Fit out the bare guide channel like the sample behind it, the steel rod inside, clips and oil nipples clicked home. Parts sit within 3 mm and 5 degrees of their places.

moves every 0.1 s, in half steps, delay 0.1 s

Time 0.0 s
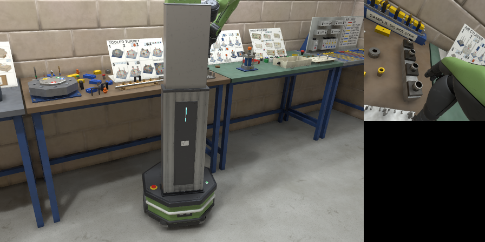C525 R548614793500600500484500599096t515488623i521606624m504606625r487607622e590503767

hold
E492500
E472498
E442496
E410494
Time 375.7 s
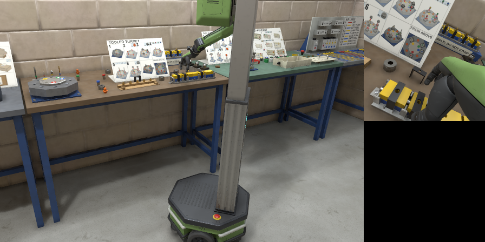C525 R503634763481598491452498588042t515507624i515586625m506544574r490540566e585548740

B528501526
B517500516
hold
hold
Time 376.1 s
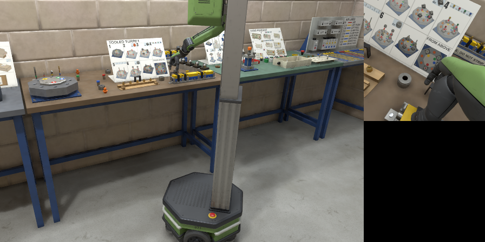C525 R484634763482598490447499585042t515507624i515586625m506544574r490540566e572548744

hold
hold
hold
hold
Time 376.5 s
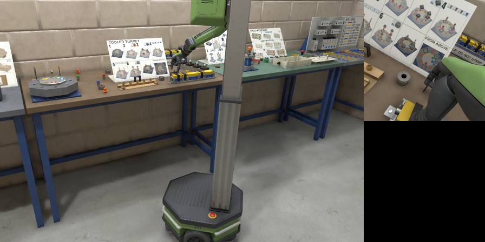C525 R488633762481598490447498585042t515507624i515586625m506544574r490540566e572548743

R500500500
hold
hold
R496496507500512500500
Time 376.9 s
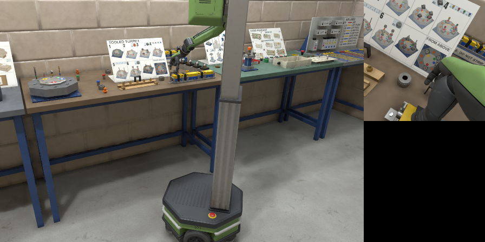C525 R487634762482598490447498585042t515507624i515586625m506544574r490540566e572548744

R490492515499526502500
R490490523497540503500
R495490527499552504500
R497492527498558506500
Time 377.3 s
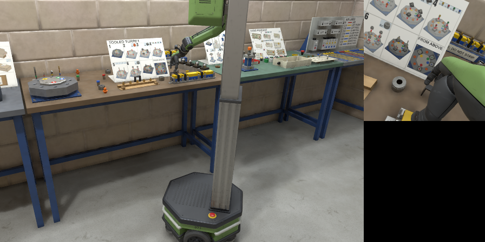C525 R486632766479598493462499593042t515507624i515586625m506544574r490540566e571550743

R495494527498560506500
R496496529498560506500
R496496529498560506500
R497496527499562504500
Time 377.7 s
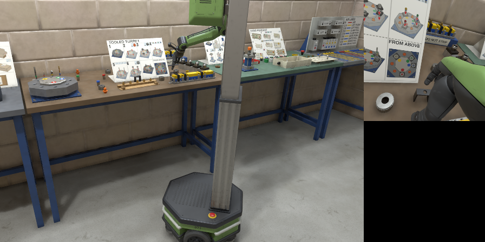C525 R485631772473596501506500600042t515507624i515586625m506544574r490540566e566558739

R500498524499562504500
R501500523500560503500
R503500521499560502500
R501502520500562500500
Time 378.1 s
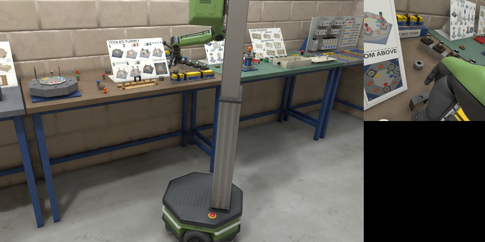C525 R485631778473595513550502587042t515507624i515586625m506544574r490540566e556567735

R502504515500560497500
R504508511498556496500
R506512505498552493500
R507516501498542493500
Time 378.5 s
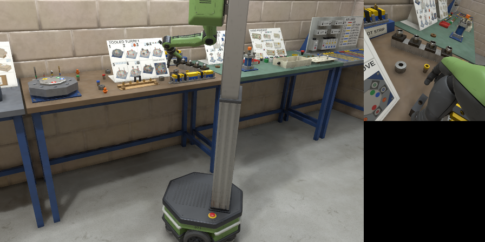C525 R485632781482596522582502557042t515507624i515586625m506544574r490540566e542573733

R507520495497528495500
R504512495497514497500
R501504498
hold
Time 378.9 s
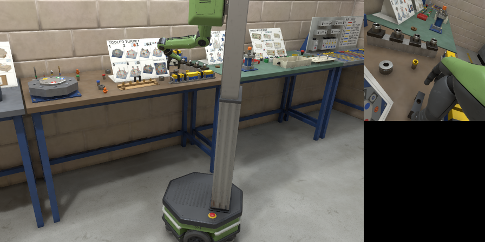C525 R487636781491597523593500537042t515507624i515586625m506544574r490540566e533575731

hold
R500518503496498499500
R500536503491498498500t500503500i500497500
R499540502490500496500t501508500i501493500m500500499r500500499
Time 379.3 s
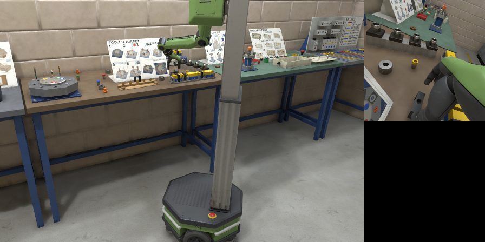C525 R487639781492597521593500537042t515507624i515586625m506544574r490540566e531575730

R499532502491500498500t500503500i500498500m500499500r500499500
R500518500t501510499i501491499m500500499r500500499
Rt500498500i500502500m500500501r500500501
R501500498500500500500
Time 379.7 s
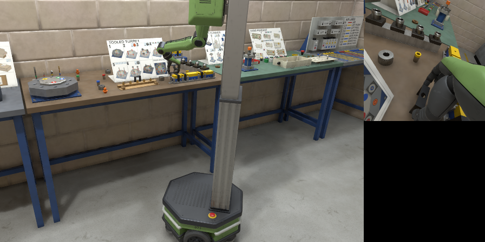C525 R487644781494598517593500537033t515514624i515580625m506543574r490540566e528575730

Rt500503500i500495500
Rt500518498i501480497m500500497r500500498
Rt500503500i500498500m500500499r500500499
Rt500505500i500495500
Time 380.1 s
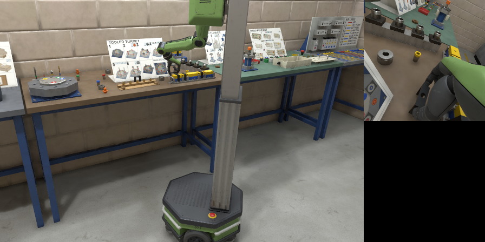C525 R487645781494598517593500537028t515516624i515575625m506544574r490540566e528575729

Rt501517497i502483497m500500499r500500498
Rt502528493i503471492m500500497r500500497
R500498500t503531491i504470490m500500497r500500497
R500486500501500498500t502532491i504468490m500500497r500500497
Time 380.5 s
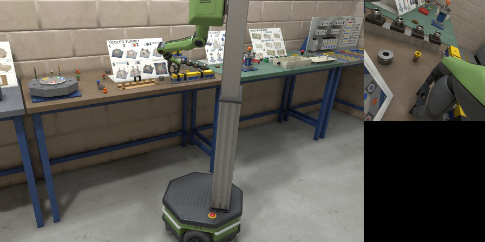C525 R487644781493598517593500537026t515518624i515575625m506544572r490540563e528575729

R498470499503500497500m500500497r500500497
R497458497503500497500m500500497
R497452497504500495500m500500497r500501497
R498446499504500495500
